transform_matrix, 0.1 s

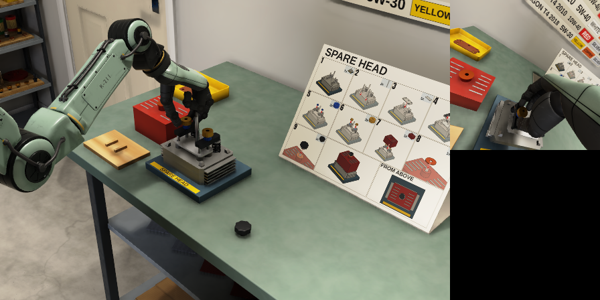R 724 20 140, 0 -1 -100, 91 -40 0, 25, tips 18 35 148, 31 78 149, 7 80 149, -13 51 67. Base. Camera -167 -759 785, 68 51 -53, 59 -80 0
matrix: 0.404 0.915 0.001 0.724 0.915 -0.404 -0.006 0.020 -0.005 0.004 -1.000 0.140; gripper: 0.025; thumb: 0.018 0.035 0.148; index: 0.031 0.078 0.149; middle: 0.007 0.080 0.149; ring: -0.013 0.051 0.067
base: 0.000 0.000 0.000

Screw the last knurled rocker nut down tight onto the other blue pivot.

matrix: 0.110 0.994 -0.002 0.724 0.994 -0.110 0.002 0.020 0.002 -0.002 -1.000 0.140; gripper: 0.027; thumb: 0.019 0.033 0.148; middle: 0.008 0.080 0.149; ring: -0.013 0.049 0.073
